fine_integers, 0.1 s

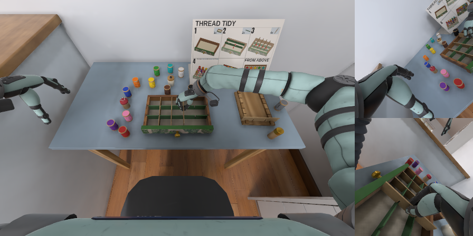R 469 -27 56, -3 6 -100, 5 100 6, 0, tips 13 33 105, 18 44 106, 3 45 105. L 339 322 258, 0 0 -100, -100 0 0, 81, tips 13 10 103, 18 -89 104, 3 -89 105. Base. Head 0 52. Camera 132 1 532, 52 0 -86, 0 -100 0
46949,-2733,5563,-757,-31076,-916,0,1330,3273,10537,1835,4364,10595,297,4507,10549,33864,32245,25804,22193,-22196,2,8060,1271,1028,10333,1784,-8898,10428,343,-8946,10526,0,0,0,-12,9010

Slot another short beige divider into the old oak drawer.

46950,-2656,4617,-756,-31078,-919,0,1434,4164,10235,1739,3693,10354,321,4321,10423,33860,32229,25809,22188,-22194,13,8060,1269,1028,10333,1784,-8898,10428,343,-8946,10526,0,0,-1,-10,9010
